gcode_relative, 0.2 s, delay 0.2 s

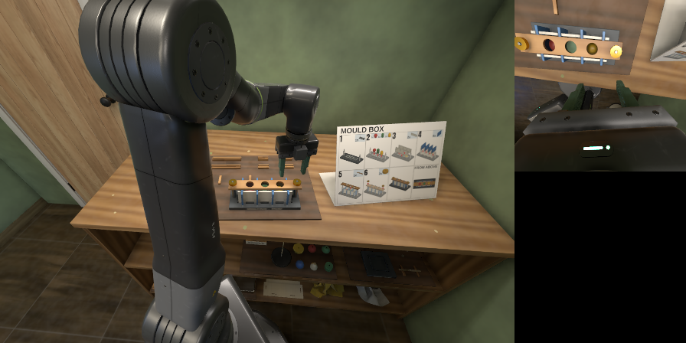R 235 -413 1057, -1 0 -100, -42 -91 0, 60. Base. Head -34 42. Camera -101 -48 1489, 61 -42 -67, -57 -82 0

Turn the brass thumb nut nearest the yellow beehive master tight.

G91 G1 X-0.6 Y1.5 Z1.1
